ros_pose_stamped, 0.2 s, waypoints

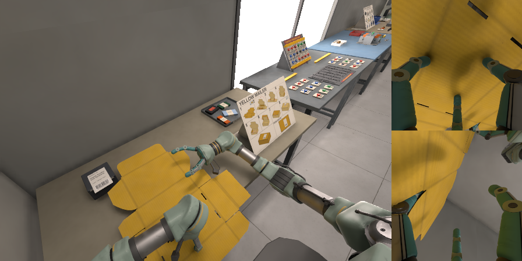R 624 -81 113, 17 98 -14, -6 15 99, 133, tips 0 -75 146, 64 37 147, -64 37 147. L 446 45 22, 25 0 -97, 48 87 13, 110, tips 0 63 147, 57 -30 146, -55 -30 146. Base. Camera 194 145 703, 63 -45 -64, -62 -78 -6
right_pose: {position: {x: 0.6238, y: -0.0807, z: 0.1127}, orientation: {x: 0.032, y: 0.753, z: 0.652, w: 0.086}}
right_gripper: {position: 0.1332}
right_thumb: {thumb_x: 0.0000, thumb_y: -0.0755, thumb_z: 0.1462}
right_index: {index_x: 0.0644, index_y: 0.0371, index_z: 0.1468}
right_middle: {middle_x: -0.0642, middle_y: 0.0369, middle_z: 0.1469}
left_pose: {position: {x: 0.4460, y: 0.0449, z: 0.0223}, orientation: {x: 0.256, y: 0.958, z: 0.033, w: 0.124}}
left_gripper: {position: 0.1100}
left_thumb: {thumb_x: 0.0000, thumb_y: 0.0626, thumb_z: 0.1467}
left_index: {index_x: 0.0566, index_y: -0.0303, index_z: 0.1455}
left_middle: {middle_x: -0.0546, middle_y: -0.0295, middle_z: 0.1464}
base: {forward: 0.0000, left: 0.0000, turn_left: 0.000}

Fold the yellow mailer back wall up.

right_pose: {position: {x: 0.6246, y: -0.0773, z: 0.1124}, orientation: {x: 0.035, y: 0.749, z: 0.656, w: 0.087}}
right_gripper: {position: 0.1331}
right_thumb: {thumb_x: 0.0000, thumb_y: -0.0749, thumb_z: 0.1464}
right_index: {index_x: 0.0647, index_y: 0.0373, index_z: 0.1468}
right_middle: {middle_x: -0.0645, middle_y: 0.0372, middle_z: 0.1468}
left_pose: {position: {x: 0.4491, y: 0.0463, z: 0.0098}, orientation: {x: 0.254, y: 0.965, z: 0.021, w: 0.063}}
left_gripper: {position: 0.1087}
left_thumb: {thumb_x: 0.0000, thumb_y: 0.0628, thumb_z: 0.1468}
left_index: {index_x: 0.0541, index_y: -0.0311, index_z: 0.1468}
left_middle: {middle_x: -0.0542, middle_y: -0.0308, middle_z: 0.1469}
